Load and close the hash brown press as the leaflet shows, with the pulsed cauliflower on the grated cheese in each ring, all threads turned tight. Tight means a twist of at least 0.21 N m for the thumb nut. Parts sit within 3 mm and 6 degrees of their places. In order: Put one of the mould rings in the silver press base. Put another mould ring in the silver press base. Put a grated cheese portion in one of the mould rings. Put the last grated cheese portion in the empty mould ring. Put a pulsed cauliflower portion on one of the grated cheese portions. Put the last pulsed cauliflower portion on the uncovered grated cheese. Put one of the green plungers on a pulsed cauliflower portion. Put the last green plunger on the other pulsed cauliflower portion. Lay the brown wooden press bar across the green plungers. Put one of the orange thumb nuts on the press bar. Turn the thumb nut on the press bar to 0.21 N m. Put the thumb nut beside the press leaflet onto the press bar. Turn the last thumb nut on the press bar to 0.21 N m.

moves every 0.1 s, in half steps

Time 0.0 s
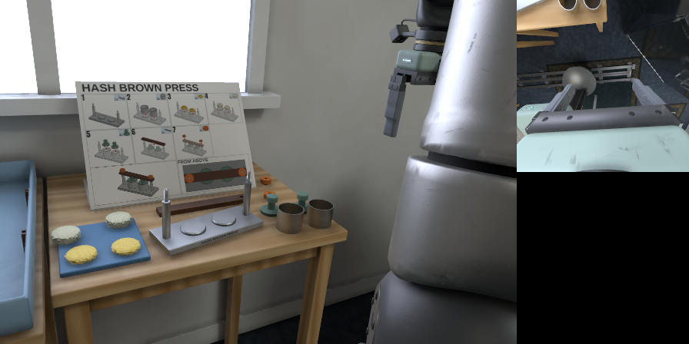C521 R570539407500600500589500546110e544455324

hold
R493508510
R484518525500502500494
R476530541500510500500
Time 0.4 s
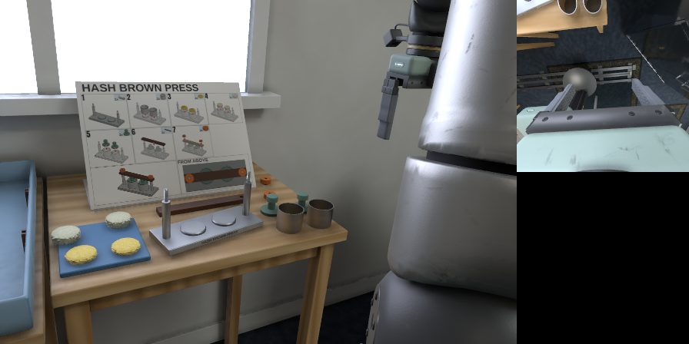C521 R568542411500600500590500544104e544456327

R470540554500522500490
R466546559500530500500
R466546559500532500494
R467544557500534500500
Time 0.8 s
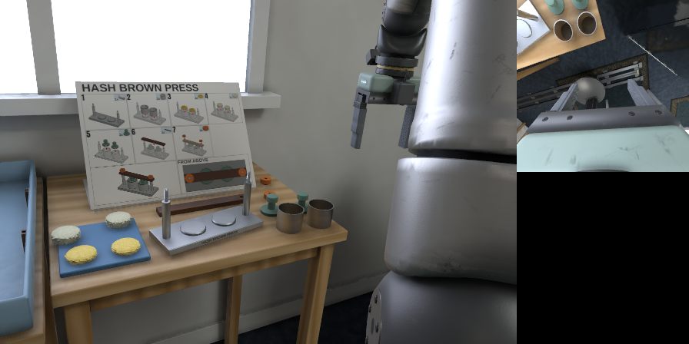C521 R561550422500600500597500526092e544461339

R467544557502534501494
R467546555502534501500
R467546555500534500494
R467548555500534500500
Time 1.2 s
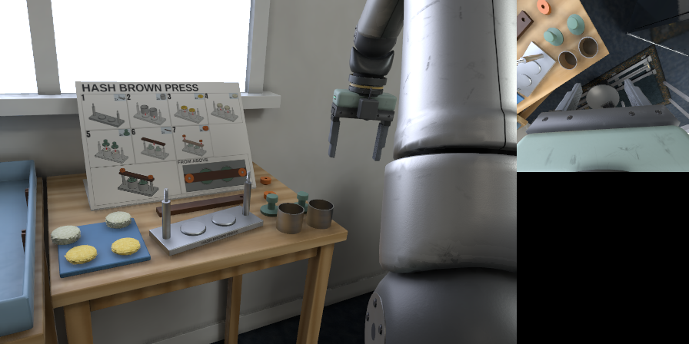C521 R553562436500600499600500497080e542468351

R468548553502534499496
R468550553502530499500
R468552551500524500500
R479548537500516500500
